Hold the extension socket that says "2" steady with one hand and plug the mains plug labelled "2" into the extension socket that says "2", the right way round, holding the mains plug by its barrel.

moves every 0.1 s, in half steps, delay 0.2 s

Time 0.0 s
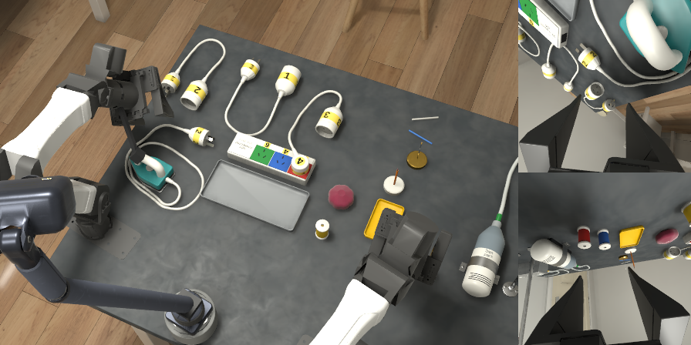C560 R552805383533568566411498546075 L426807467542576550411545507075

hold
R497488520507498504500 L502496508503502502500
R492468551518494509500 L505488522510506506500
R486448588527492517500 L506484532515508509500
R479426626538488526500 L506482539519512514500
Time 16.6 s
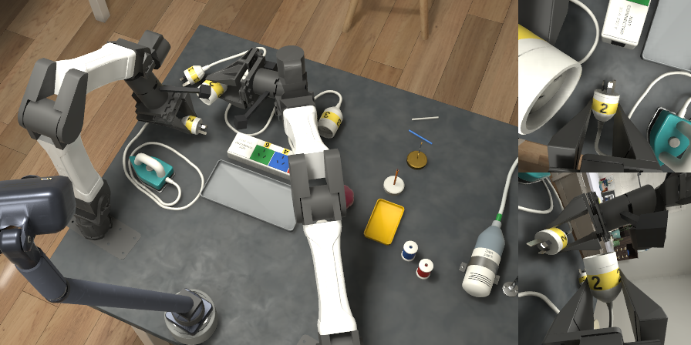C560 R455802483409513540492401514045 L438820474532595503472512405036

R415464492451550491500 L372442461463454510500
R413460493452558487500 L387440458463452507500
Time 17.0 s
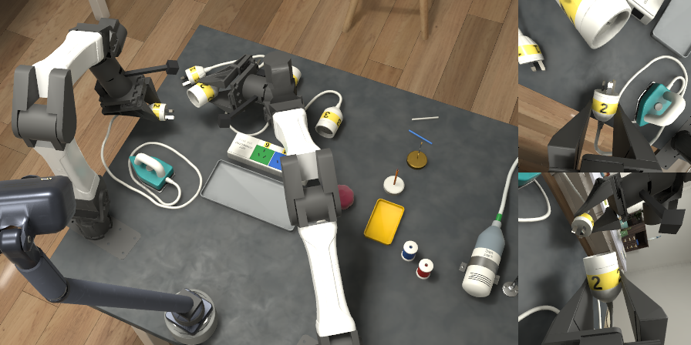C560 R446804482416525549491406533045 L418814475527596496498496400036

R467500477455574477500 L493466470482484503500
R488514469459574475500
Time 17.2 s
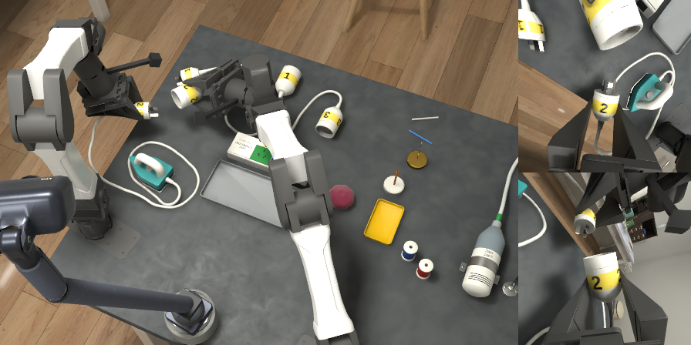C560 R438802480423533555492410543045 L411811473527596491509489401036

R503514472466568475500
R515504476476558478500
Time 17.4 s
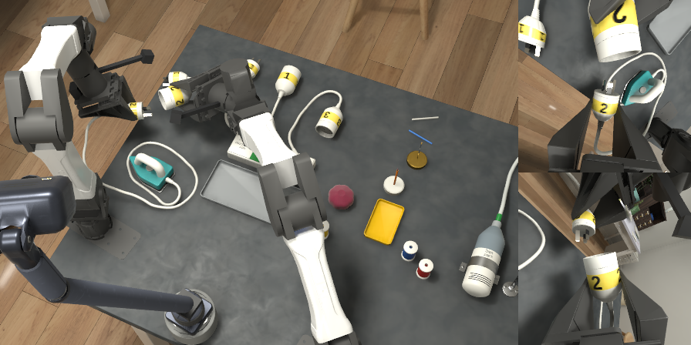C560 R433803477433543561494416553045 L411809471527595487512483402036

R520490487484546483500
R525480494
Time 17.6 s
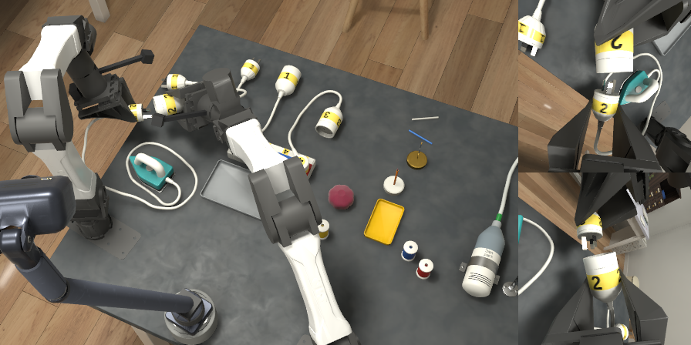C560 R431807474445553565496421561045 L411809470527595485513481403036

hold
L501482503
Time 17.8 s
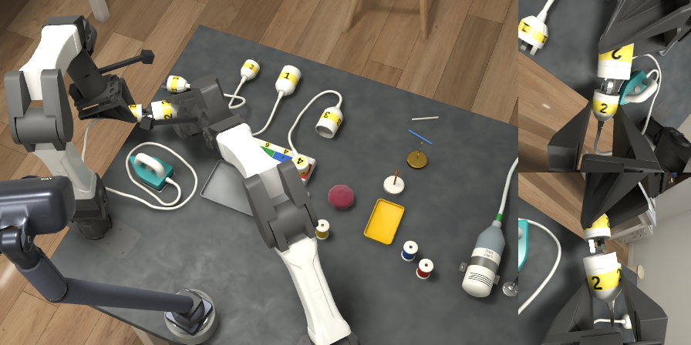C560 R431809473453558567499424565045 L411809469527595485513481403036

hold
hold
